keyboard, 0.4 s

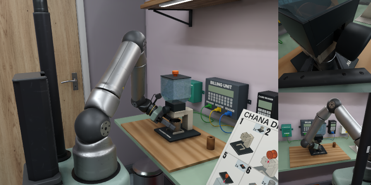R 164 443 1093, 80 51 -31, -36 0 -93, 57. Camera 505, -1 24 97, 100 3 0

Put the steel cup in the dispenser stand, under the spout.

> z14
